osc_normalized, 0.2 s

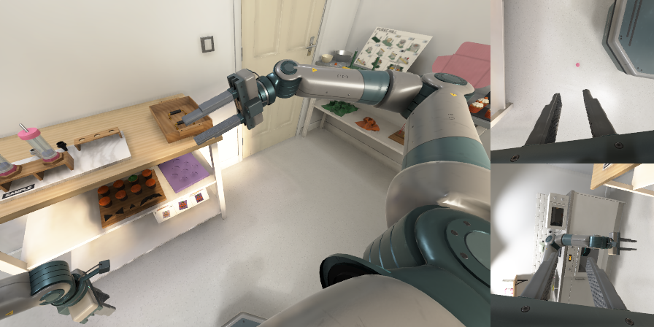R 494 -131 1211, 1 97 -25, -1 -25 -97, 50. L 455 276 706, 0 0 -100, -95 -30 0, 38. Base. Camera 125 -43 1463, 61 -37 -70, -52 -86 0

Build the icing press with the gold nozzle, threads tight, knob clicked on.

[-0.075, 0.085, 0.021, 0.057, 0.000, 0.010, 0.22, -0.039, 0.011, -0.295, 0.002, 0.004, -0.147, 0.40, 0.000, 0.000, 0.000]
